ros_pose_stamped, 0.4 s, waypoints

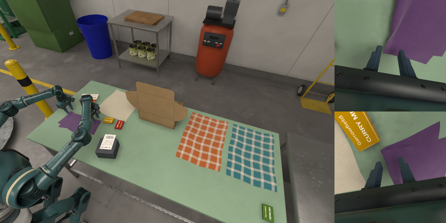R 607 -111 864, 1 1 -100, -100 1 -1, 36. L 602 139 861, 0 0 -100, -100 0 0, 36. Base. Camera 31 -903 1857, 64 23 -74, 36 -93 2
right_pose: {position: {x: 0.6070, y: -0.1110, z: 0.8636}, orientation: {x: -0.704, y: 0.710, z: 0.002, w: 0.007}}
right_gripper: {position: 0.0361}
left_pose: {position: {x: 0.6018, y: 0.1390, z: 0.8612}, orientation: {x: -0.707, y: 0.707, z: 0.000, w: 0.003}}
left_gripper: {position: 0.0360}
base: {forward: 0.0000, left: 0.0000, turn_left: 0.000}

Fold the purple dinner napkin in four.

right_pose: {position: {x: 0.5735, y: -0.1082, z: 0.8874}, orientation: {x: -0.521, y: 0.854, z: 0.001, w: 0.005}}
left_pose: {position: {x: 0.5742, y: 0.1452, z: 0.8828}, orientation: {x: -0.707, y: 0.707, z: 0.001, w: 0.002}}
left_gripper: {position: 0.0361}
base: {forward: 0.0000, left: -0.0002, turn_left: 0.000}
